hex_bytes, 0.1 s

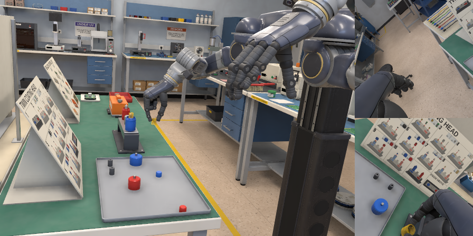R -59 300 1105, 0 100 0, -96 0 -28, 5, tips 15 32 125, 16 61 126, 7 44 66, -10 41 60, -21 41 54. L 155 88 552, 0 100 0, 96 0 27, 96, tips 15 12 123, 21 -106 124, 4 -106 125, -13 -107 122, -28 -104 102. Base. Camera 1314, 2 26 97, 100 -8 0

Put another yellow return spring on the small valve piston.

6F98477BA800800800FFF800800800800800800800800800800800800800800800800800800800800800000800800800800800800800800800800800800800800800800800800
